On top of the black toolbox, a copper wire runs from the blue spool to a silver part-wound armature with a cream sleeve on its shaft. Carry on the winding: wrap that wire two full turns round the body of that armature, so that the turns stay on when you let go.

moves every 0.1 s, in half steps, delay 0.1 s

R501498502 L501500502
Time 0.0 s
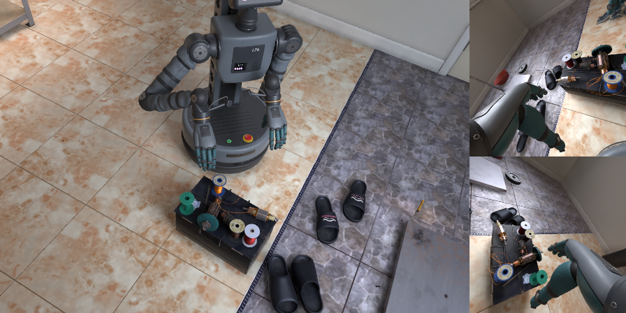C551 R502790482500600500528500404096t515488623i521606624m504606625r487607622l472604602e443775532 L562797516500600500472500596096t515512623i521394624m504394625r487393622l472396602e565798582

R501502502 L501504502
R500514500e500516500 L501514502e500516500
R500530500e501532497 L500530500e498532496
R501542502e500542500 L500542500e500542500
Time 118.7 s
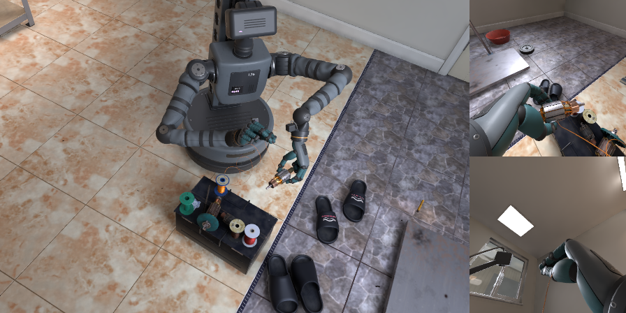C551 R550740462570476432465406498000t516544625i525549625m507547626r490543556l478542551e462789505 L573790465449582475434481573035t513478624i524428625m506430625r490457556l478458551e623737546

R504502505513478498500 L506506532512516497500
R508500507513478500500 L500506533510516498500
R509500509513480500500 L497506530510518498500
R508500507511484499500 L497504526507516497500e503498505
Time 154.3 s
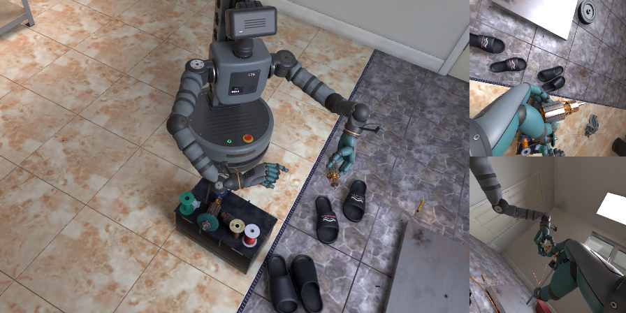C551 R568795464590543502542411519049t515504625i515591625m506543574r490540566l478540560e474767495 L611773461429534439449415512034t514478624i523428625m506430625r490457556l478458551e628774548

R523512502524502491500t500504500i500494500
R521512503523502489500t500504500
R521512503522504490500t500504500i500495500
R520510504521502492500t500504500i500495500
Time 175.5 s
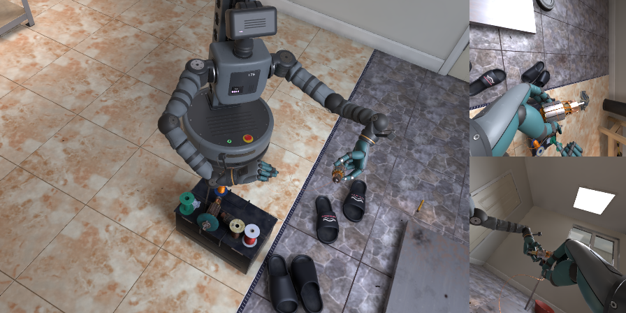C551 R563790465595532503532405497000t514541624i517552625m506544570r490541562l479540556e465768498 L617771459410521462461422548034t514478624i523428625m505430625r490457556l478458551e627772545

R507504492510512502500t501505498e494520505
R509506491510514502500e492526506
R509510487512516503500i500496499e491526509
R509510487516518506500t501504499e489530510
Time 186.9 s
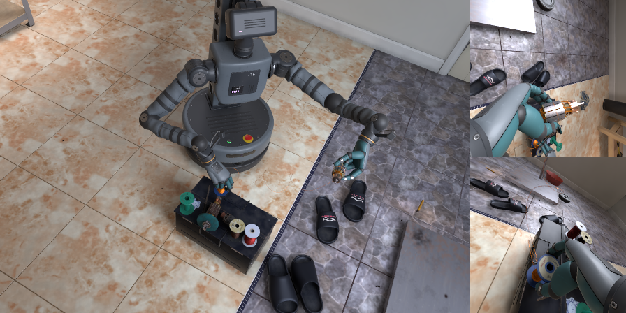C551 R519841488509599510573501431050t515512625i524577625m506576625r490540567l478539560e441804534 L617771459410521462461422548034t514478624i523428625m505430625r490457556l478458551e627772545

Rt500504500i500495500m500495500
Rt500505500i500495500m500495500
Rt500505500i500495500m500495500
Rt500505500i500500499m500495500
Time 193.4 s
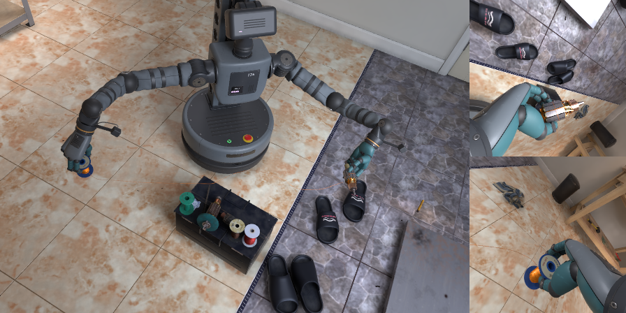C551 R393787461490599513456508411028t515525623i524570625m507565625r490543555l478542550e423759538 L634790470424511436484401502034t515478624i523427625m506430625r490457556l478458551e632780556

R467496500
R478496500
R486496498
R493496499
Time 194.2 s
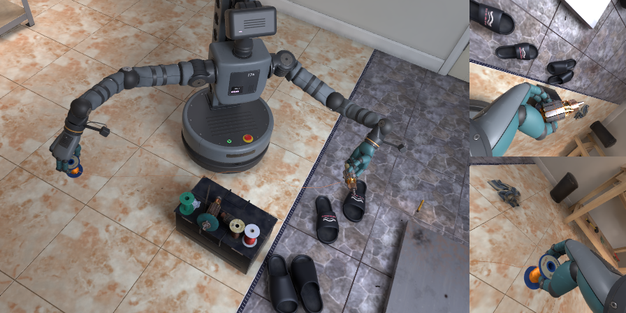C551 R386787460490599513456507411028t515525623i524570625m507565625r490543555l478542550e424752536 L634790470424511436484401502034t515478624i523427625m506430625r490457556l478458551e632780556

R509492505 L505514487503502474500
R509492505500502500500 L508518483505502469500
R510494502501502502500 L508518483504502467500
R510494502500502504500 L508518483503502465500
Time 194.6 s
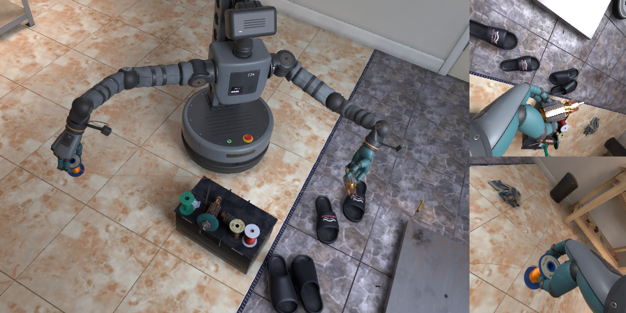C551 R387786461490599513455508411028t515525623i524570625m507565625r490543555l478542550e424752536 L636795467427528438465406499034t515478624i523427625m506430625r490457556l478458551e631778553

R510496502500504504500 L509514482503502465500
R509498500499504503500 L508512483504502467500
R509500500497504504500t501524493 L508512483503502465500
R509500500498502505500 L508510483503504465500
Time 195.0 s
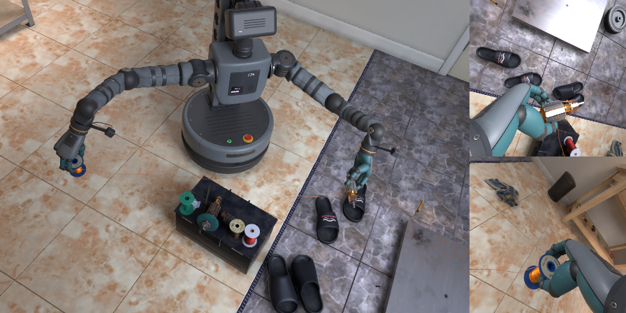C551 R389785460488598513453506412028t516525623i524570625m507565625r490543555l478542550e424754537 L637799463436549441442419497035t515478624i523428625m506430625r490457556l478458551e629777550

R509500500500502504500 L508510485504504467500
R509498500499502503500 L509508487504504467500
R510496502499502503500 L507508488506504466500
R512494501 L506508488506506466500
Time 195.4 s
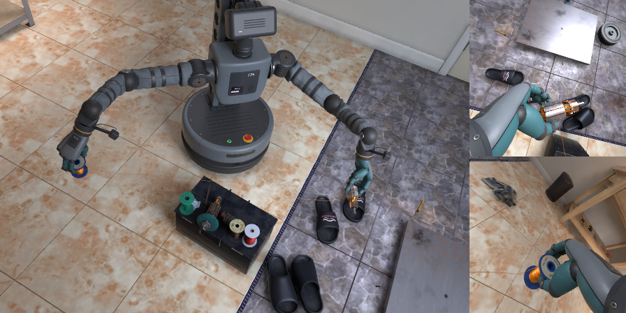C551 R391786460485598513451504413028t515525623i524570625m507565625r490543555l478542550e423756537 L640803459448566446423436496035t515478624i523428625m506430625r490457556l478458551e628775547

R512492503 L506506490504506467500e495490489
R513490505 L507506492506506466500
R513490505499498498500 L507504492508506465500
R514490507501498497500 L506504493507508468500
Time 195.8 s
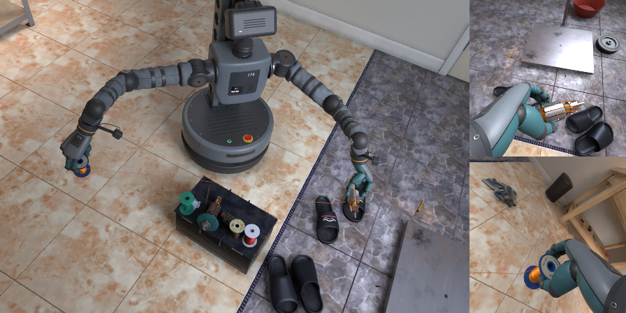C551 R394785460485598513451504413028t515525623i524570625m507565625r490543555l478542550e423757538 L641806457465581453409458497035t515478624i523428625m506430625r490457556l478458551e626774545

R514488507501498497500 L506504495508508470500
R513488505501498497500 L505504496510510469500
R513490505498498496500 L505502497511510468500
R513490505499498498500 L506500499511510468500
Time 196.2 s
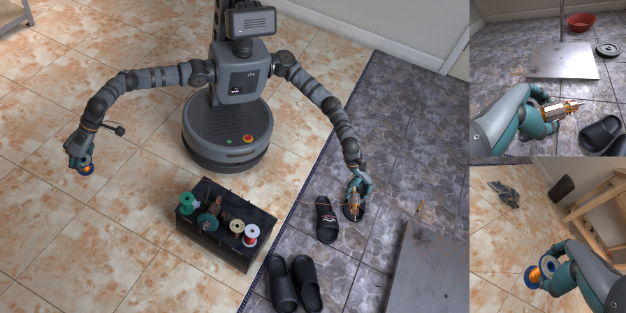C551 R397783461487598513453505412028t515525623i524570625m507565625r490543555l478542550e423757538 L643808456482590461402481501035t515478624i523428625m506430625r490457556l478458551e623773542

R512490503499498498500 L504500500510512471500
R512488503499498498500 L503500501511512472500
R511490504499498498500 L504500503513512472500
R508492503499498498500 L502498504513512472500
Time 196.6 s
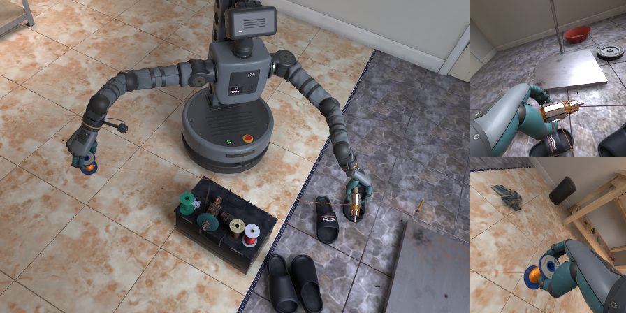C551 R399781461488599512454505411028t515525623i524570625m507565625r490543555l478542550e423757538 L644809456500596471400503509035t515478624i523428625m506430625r490457556l478458551e621773540

R508492503 L501498502511512477500
R505492502 L501496502508508485500
L502496504503504492500
hold
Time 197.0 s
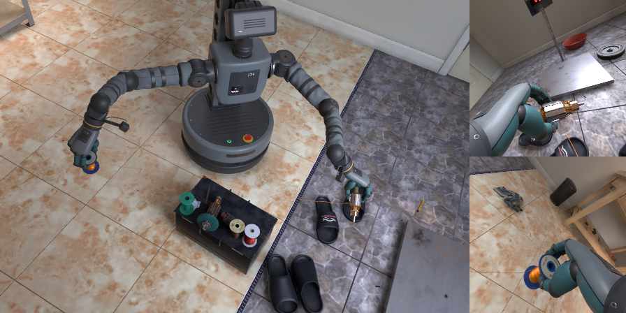C551 R401780461489599512455506411028t515525623i524570625m507565625r490543555l478542550e423757538 L645809456512597479403516518035t515479624i523428625m506430625r490457556l478458551e620773538

hold
hold
R504496503499500498500 L501498502502502495500
R504494503497498499500 L501498502507506488500
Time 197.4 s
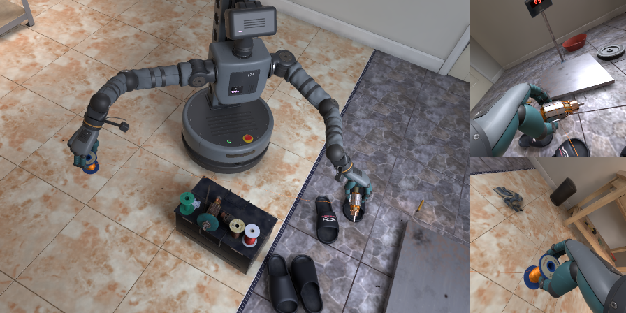C551 R401780461489599512455506411028t515525623i524570625m507565625r490543555l478542550e423757538 L645809456513597479403517518035t515479624i523428625m506430625r490457556l478458551e620773539

R505492502 L499496503512512483500
R506490504497498499500 L500496504516516477500
R506488504 L499496507517518476500
R504490503497500499500 L496496506517518476500
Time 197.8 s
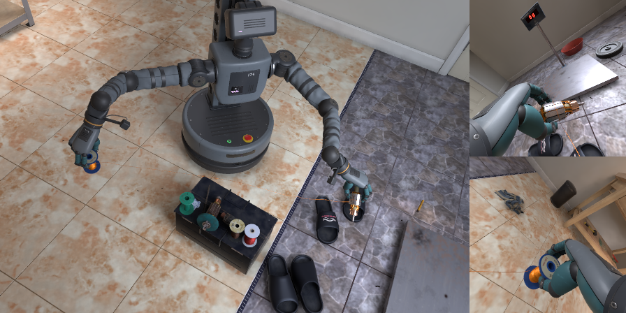C551 R402779461490599510456504410028t515525623i524570625m507565625r490543555l478542550e423758538 L645809457525596488409528530034t515479624i523428625m506430625r490457556l478458551e620773538

R502488504 L496496506518518478500e500494500
R502488504496500500500 L494496507519520480500
R501486502 L494496507520520482500
R500486500496498500500 L494498507520520482500
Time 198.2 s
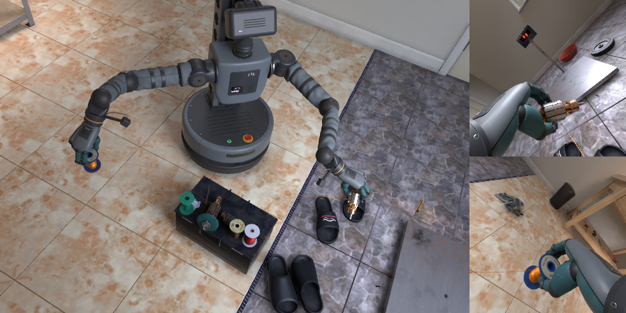C551 R402777461491599507456503410028t515525623i524570625m507565625r490543555l478542550e423758538 L644809459539592497420536547034t515479624i523428625m506430625r490457556l478458551e620772539

R497486499496500502500 L493496508520522482500
R496488497496500502500 L491496509521522483500
R496488497494500501500 L490496507522522485500
R494488496 L490496507520524486500
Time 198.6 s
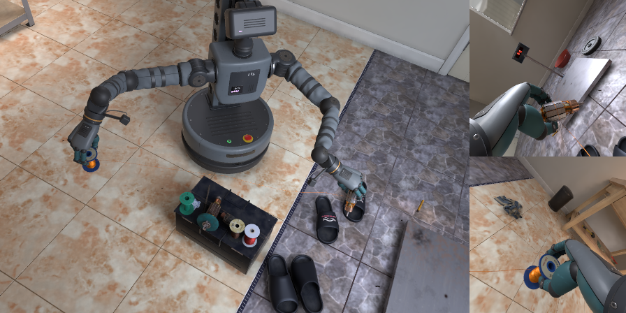C551 R402774460490599505457500410028t515525623i524570625m507565625r490543555l478542550e423757538 L643808460551586505434536566034t515479625i524428625m506431625r490457556l478458551e621772539

R493488494495500503500 L489494510521524488500
R494488492495502503500 L487496510522524490500
R493490490494502501500 L486496509522526490500e510488506
R493492490494500501500 L486496509522526490500e511486510
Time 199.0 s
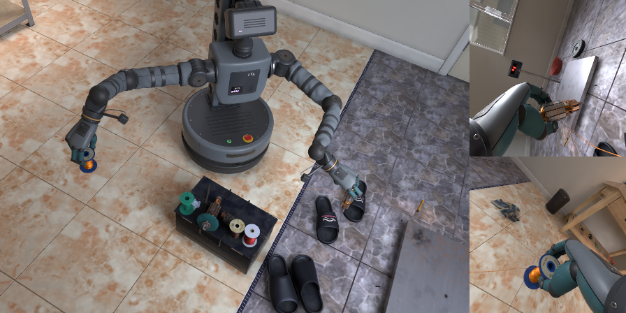C551 R401772458489599501456496410028t515525623i524570625m507565625r490543555l478542550e423756538 L640808462560580508450529582034t516479625i524428625m506431625r490457556l478458551e623771541

R490496489495500503500 L485494511521526492500e511490508
R490498487495502503500 L484496512522526494500e513488514
R490500487495502503500 L484496512520528495500
R489502485495502503500 L484494512521528497500
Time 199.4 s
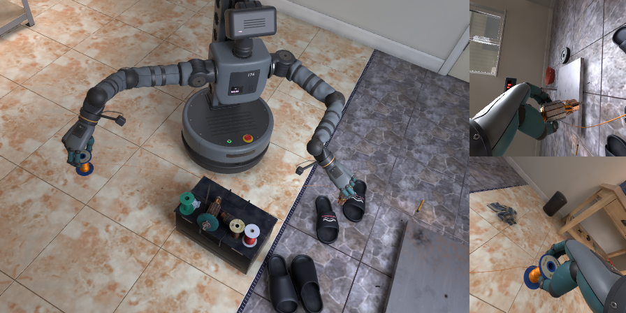C551 R398772455488599497456492411028t515525623i524570625m507565625r490543555l478542550e423754538 L637807464566575508470517594034t516479625i524428625m506431625r490457556l478458551e626768544

R489504485495502503500 L485494514521528497500
R490506485495500503500 L483494515519528498500
R489508485495500503500 L482494518520528500500
R489508485495502503500 L483494519521528501500
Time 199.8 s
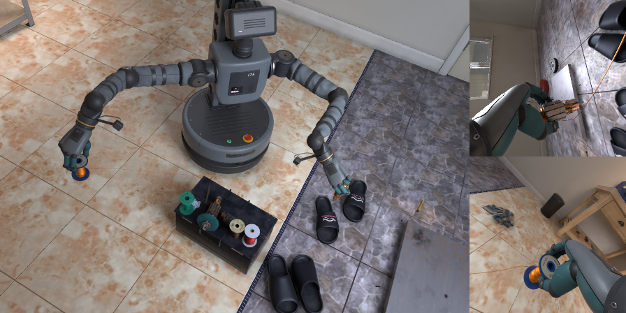C551 R396774451487599494455488411028t515525623i524570625m507565625r490543555l478542550e424752537 L633806467569572505490503600034t517479625i524428625m506431625r490457556l478458551e629766547

R488510484494502501500 L481494520520530504500
R488512484494502501500 L481494520518530505500
R489514485495502503500 L480494523519530507500
R489514485495500503500 L481494525517530508500
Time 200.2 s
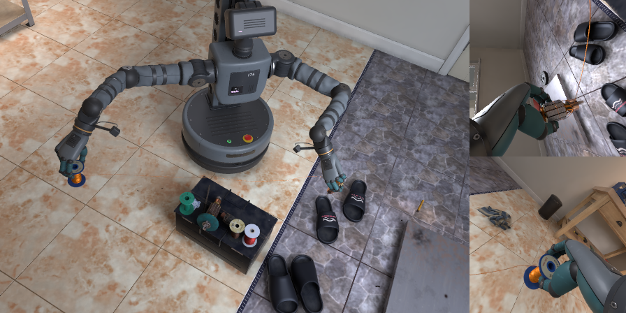C551 R393777446486599490454485412028t515525623i524570625m507565625r490543555l478542550e424751536 L628806471568573500513488598034t517479625i523428625m506431625r490457556l478458551e632764551

R489514485495500503500 L480492527516530510500
R489516485495502503500 L478494528517530512500
R489516485495502503500 L477494531517528512500
R489516485493502503500 L478494533515528513500
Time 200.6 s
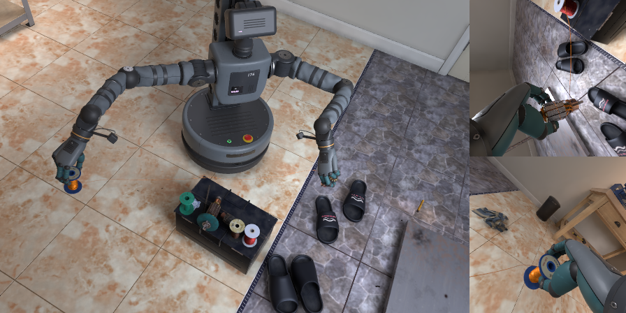C551 R391781443485598487454481413028t515525623i524570625m507565625r490543555l478542550e425750534 L623805476562578495535478591034t517478625i523427625m506431625r490457556l478458551e635762556

R489518485493502503500 L476496534514528515500
R490518487494500501500e506500493 L476496534515526517500e510492522
R490514489494500501500e504506489 L479496530514522515500e508492516
R493508494 L484496523508516512500e506498513
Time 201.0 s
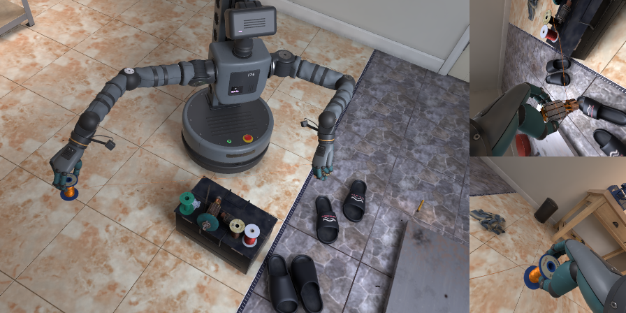C551 R388785439483597482454477414028t515525623i524570625m507565625r490543555l478542550e426750533 L618805483553585492555473579034t517478625i523427625m506431625r490457556l478458551e638761562

R496504500 L493498512503508507500e503502505
L498498505e498496501
Le499498498
L501496502501500502500
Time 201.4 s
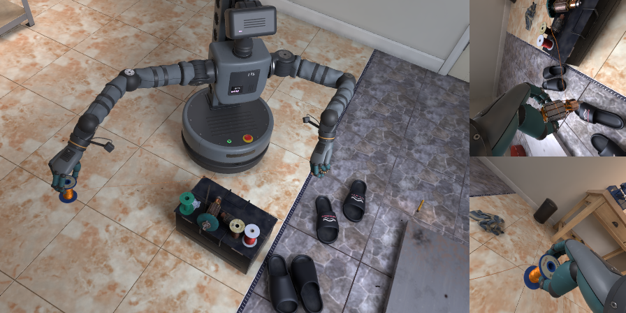C551 R387787438483597481454476415028t515525623i524570625m507565625r490543555l478542550e426750532 L616805485549587492560473576034t517478625i523427625m506431625r490457556l478458551e638760564

hold
hold
R498496501496500500500 L494500507507504501500
R496496500489500501500 L490502516515508499500
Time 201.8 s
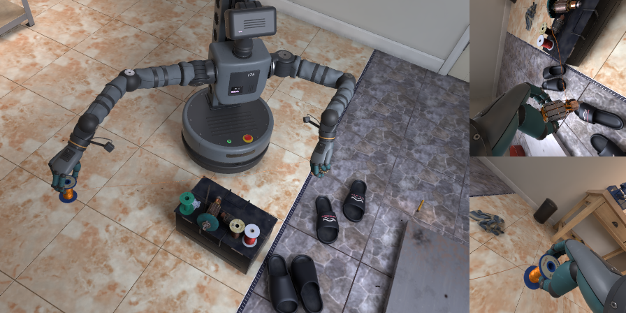C551 R387786438483597481454475415028t515525623i524570625m507565625r490543555l478542550e426751532 L616805485548587493560473575034t517478625i523427625m506431625r490457556l478458551e638760564

R492496502484500499500 L483502524521514501500
R489494501481500498500 L473502531524518504500
R485496501481500498500 L467500533524522509500
R483498501481500498500 L466496536524524513500
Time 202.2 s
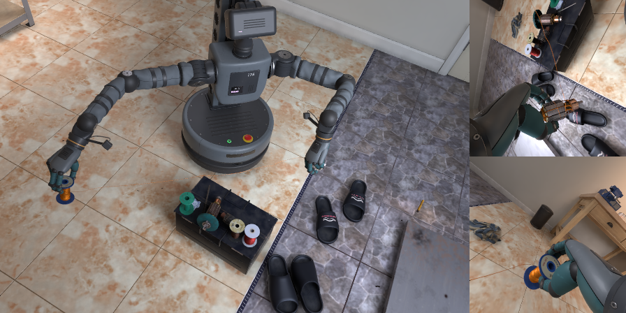C551 R385786437485594470453466418028t515525623i524570625m507565625r490543555l478542550e424755535 L611806491546589502569463563034t517478625i523427625m506431625r490457556l478458551e637760561

R479502503484502499500 L464492537522522518500
R478506504485504501500 L463488535517520523500
R478510504485504501500 L463486533515518526500
R478512504487504500500 L463484533516516528500
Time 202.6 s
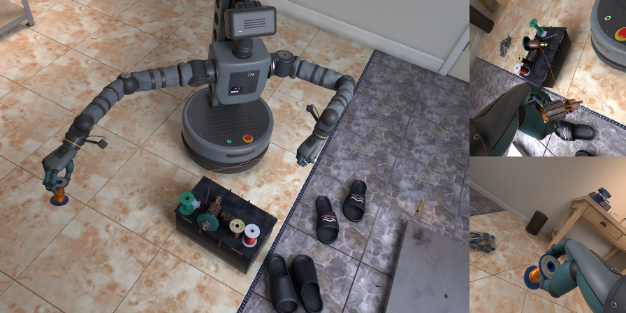C551 R381787437485590459452457424028t515524623i524570625m507565625r490543555l478542550e423760537 L602805498534594508582466546034t517478625i523427625m506431625r490457556l478458551e637760560

R476512505489506501500 L464482532515516531500
R476510505489506501500 L464482531515516531500
R477510507489506501500 L464480531513514532500
R477510507490506502500 L464478531513514532500
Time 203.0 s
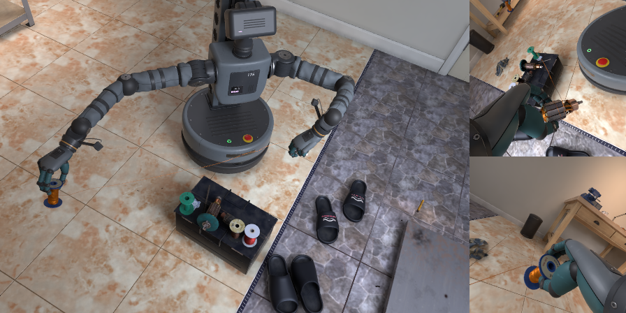C551 R375790437483586452449451430028t515524623i524570625m507565625r490543555l478542550e423762538 L593802505514598515593482532034t517478625i523427625m506431625r490457556l478458551e637762561

R477510507492506502500 L465476530513514532500
R479508508492506502500 L465476530513512532500e499506498
R479508508492508502500 L465474530514510533500e498504496
R480510509494508501500 L468470526515510533500
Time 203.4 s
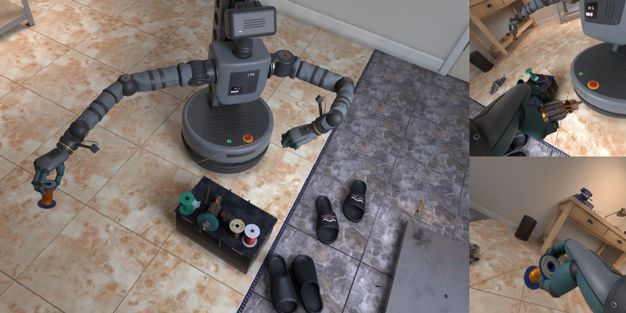C551 R370793438480583447446446435028t515524623i524570625m507565625r490543555l478542550e423763538 L584797511493597523597502523034t517478625i523427625m506431625r490457556l478458551e637763561

R482510509496506500500 L471466523515508533500
R483510510496506500500 L470466521514508533500
R485510510496506500500 L475464516514506533500
R486510509495504498500 L478462515515506533500
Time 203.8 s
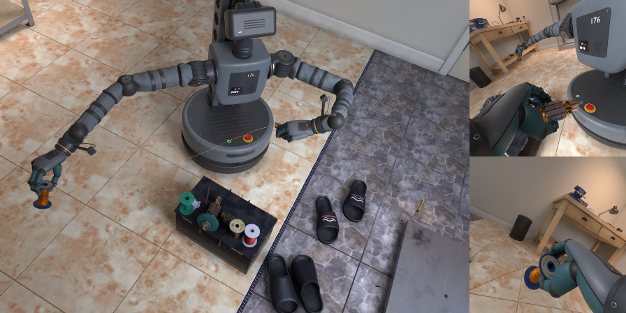C551 R366796439478581445443444440028t515525623i524570625m507565625r490543555l478542550e423762537 L577790516472590533596523517034t517478625i523427625m506431625r490457556l478458551e637766561

R492506506496504497500 L485468510513504527500
R494504505 L489478505509502520500
R499500503 L495486503
R500498504498500501500
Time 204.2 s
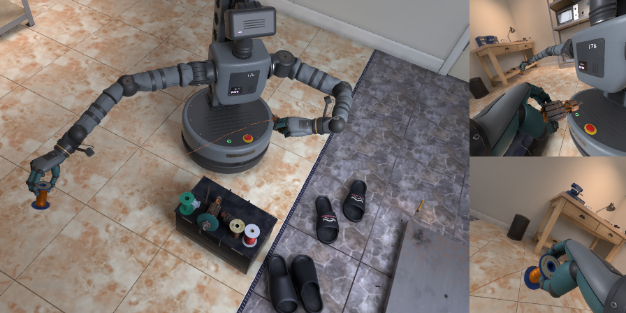C551 R364798440478580444441443442028t515525623i524570625m507565625r490543555l478542550e424761536 L573785518458581540591538518034t517478625i523427625m506431625r490457556l478458551e637768560

hold
hold
hold
R500508509504502498500 L505490497507498506500
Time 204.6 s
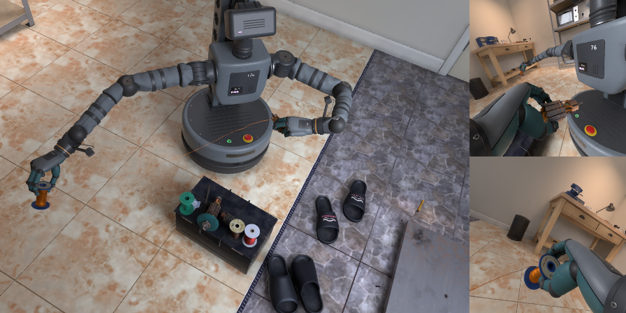C551 R364798440478580444441443443028t515525623i524570625m507565625r490543555l478542550e424761536 L573784518458581540591538518034t517478625i523427625m506431625r490457556l478458551e636768560

R500520513508504498500 L508484494514496511500
R500526518510504498500e500496500 L508482494520492515500
R500526520510502498500e499498503 L508482494522488518500
R500524520512502497500e499502503 L509482491524486522500e498526505
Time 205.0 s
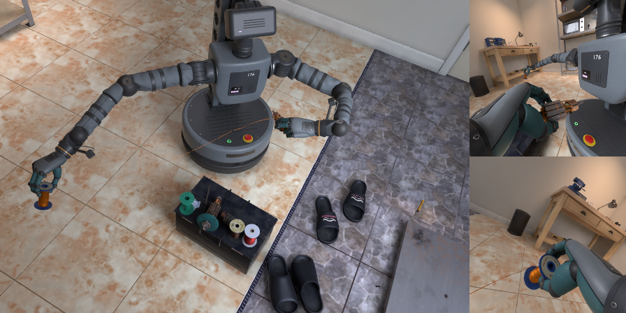C551 R364803442478583449439447441028t515525623i524570625m507565625r490543555l478542550e423761536 L574781517449572547586544527034t517478625i523427625m506431625r490457556l478458551e636769559

R503522516512502497500 L509484491525486524500e495538504
R508518512510502498500 L509484491525488524500e494540505
R509518514510502498500 L508484489523488525500e494536505
R510520513510502498500 L510486489522488527500e494534507
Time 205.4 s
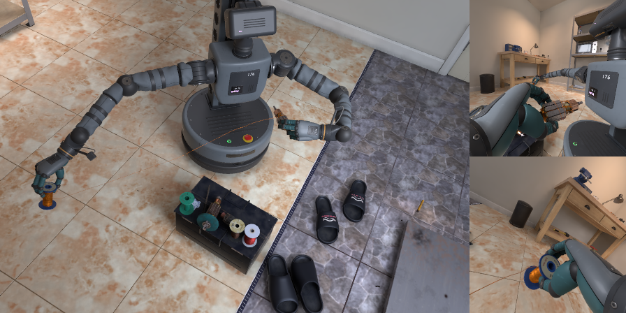C551 R365809446480588456437454437028t515525623i524570625m507565625r490543555l478542550e423762538 L575777515433553552574551544034t516479625i523428625m506431625r490457556l478458551e636776561

R512520512512500497500 L512486488520488528500e493534508
R516520510512500497500 L513486485520488528500e490538507
R518520509512500497500 L514486482518488529500e485544505
R519522511511500495500 L517490481516486530500e480550505
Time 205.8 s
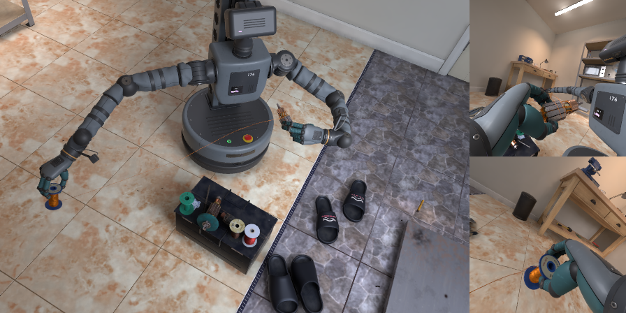C551 R368814448482592464436461434028t515525623i524570625m507565625r490543555l478542550e423764539 L577774511419529551557558558034t516479625i523428625m506431625r490457556l478458551e634783563

R521522512511500495500 L522492476516484528500e477550508
R523524511514500496500 L523496474516482528500e478546506
R525524510514500496500t503524494m498487495 L527498472516482528500e478542506
R528522511514500496500 L528500471515480526500e478538506
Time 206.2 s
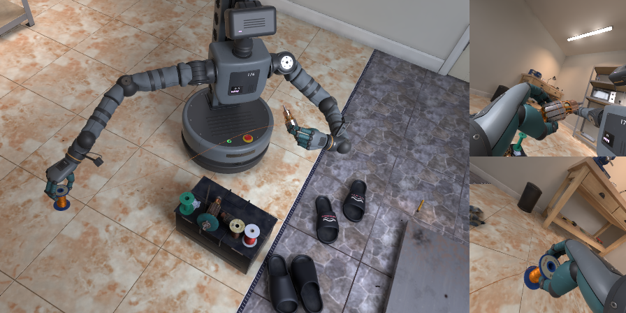C551 R373820450485595473435470430028t515525623i524570625m507565625r490543555l478542550e422764539 L581772505409505542536560571034t516479625i523428625m506431625r490457556l478458551e630794565

R527520514513500494500 L529500468512478525500e477536507
R529520515514500493500 L530502466512478525500e476534505
R530520517515498495500 L532506465512476525500e473534504
R531518519516498497500t502524494m501490496 L534506464511474523500e471534505
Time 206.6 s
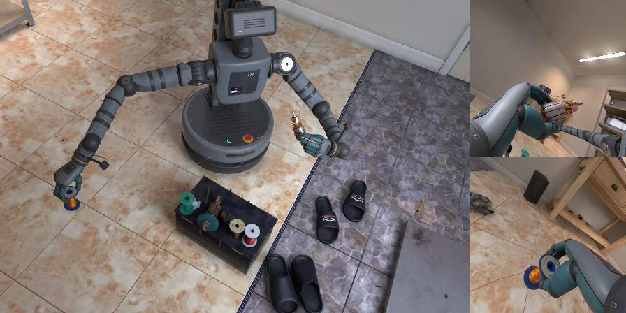C551 R379826453489598484434481427027t516524623i524570625m505563625r490543555l478542550e422765540 L587772497405484526512558581034t515479625i523428625m506431625r490457556l478458551e625802566

R532516520515500495500 L534506464508474523500e470532501
R533516522515500495500 L533504462508472521500e465532497
R534516524517500494500 L531500459506472522500e459532493
R534516526518500496500 L531498459505470520500e454530487
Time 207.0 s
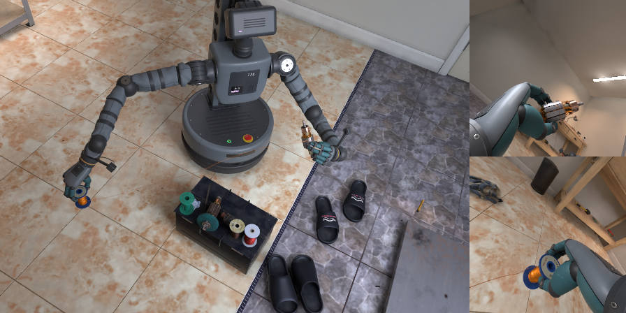C551 R386830458493600496434492425028t516524623i524570625m506564625r490543555l478542550e422767542 L595773488406467505486552584034t514479625i523429625m506431625r490457556l478458551e618809567

R535516528518500496500 L527496459504470518500e452528483
R530512526515502495500 L522494467501476515500t505464487m500516494e458520482
R521508521512502497500t501524494m499489495 L515492475501482511500e467514482
R510502513 L507492488501490506500
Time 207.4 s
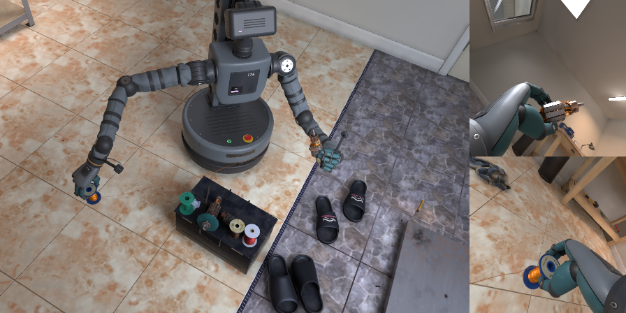C551 R393834464496600508434503425028t516524623i524570625m506564625r490543555l478542550e422769543 L601772479411456486464548580034t514480625i523429625m506431625r490457556l478458551e608815563

hold
Lt507463487
hold
R501496502 L503498501
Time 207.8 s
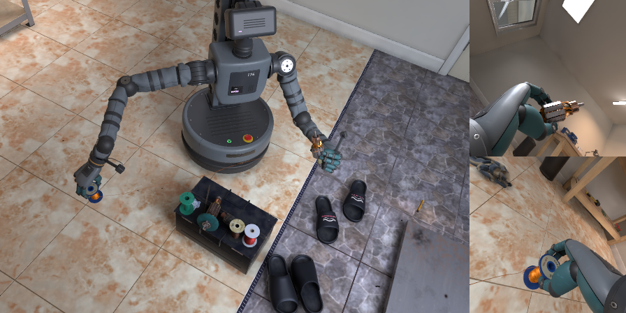C551 R394834465496599509434504425028t515524623i524570625m505563625r490543555l478542550e421769544 L601772478412455483461547579034t514480625i523429625m506432625r490457556l478458551e606816562

R503496507504500500500 L505500497505498506500
R509498514508500498500 L509502491510496513500
R517498523512502497500 L515504484514492520500e478512504
R526500532516502497500 L520502477514486524500e470514503
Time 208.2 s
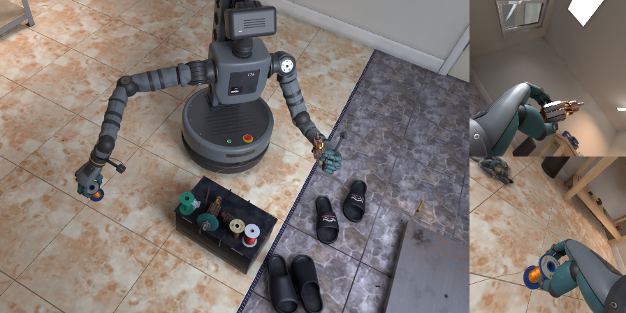C551 R395834467497599514434508426028t515524623i524570625m505563625r490543555l478542550e421769544 L603772476416450479456540581034t515480625i523429625m506432625r490457556l478458551e605817563

R534500535518502496500t500524493 L520492473509478524500
R538500537520500495500 L521484470506472522500
R540498538519500493500 L519476471504468514500
R541498540519500493500 L516470473501466506500
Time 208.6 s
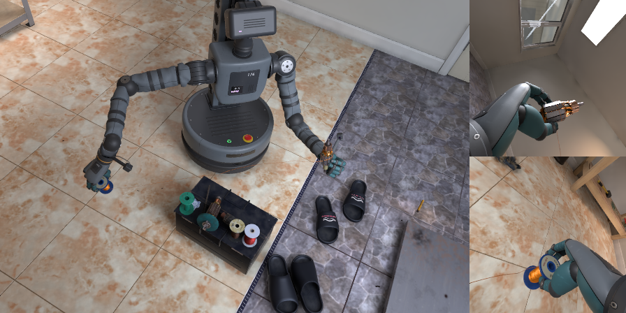C551 R403834475500596527434520428027t514524623i524570625m505564625r490543555l478542550e421771546 L608770469430439462437526573034t515480625i523429625m506432625r490457556l478458551e598819562

R541500540519500493500 L512462474497464504500
R541500540519498493500 L510456475499462503500
R542496542518498491500 L508450479498462501500
R542494542518498491500 L505444482496464500500
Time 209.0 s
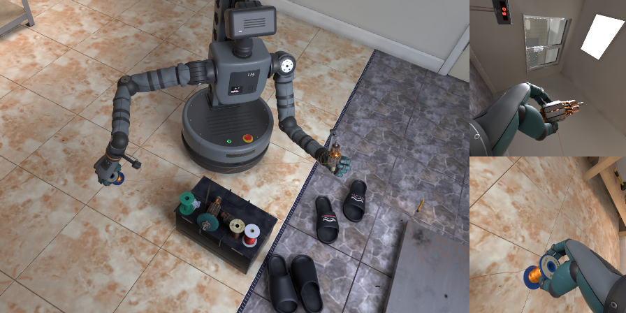C551 R412834484505592540435533431027t514525623i524570625m505564625r490543555l478542550e421773548 L611762462445438445419525553034t515480625i523429625m506432625r490457556l478458551e590820557

R544494541518498491500 L505438487497464499500e467486467
R544492541516498492500 L505438491499466498500e476486472
R537492536513496494500 L504450494499472498500t503463487e479486475
R527494525511498495500 L504462498499480498500
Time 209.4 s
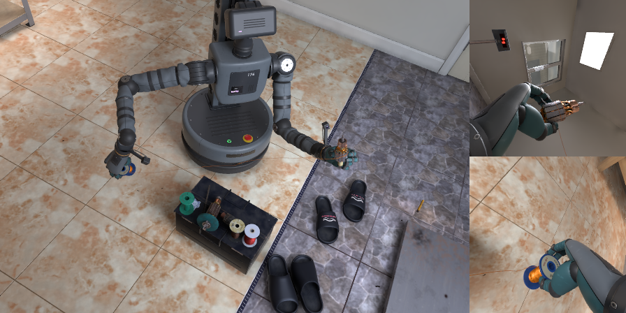C551 R421833493509586550439544435027t514525623i524570625m505564625r490543555l478542550e421775551 L613750459460437433408527530034t515480625i523429625m506432625r490457556l478458551e583817550

R516496515 L503478501499488498500
hold
hold
hold
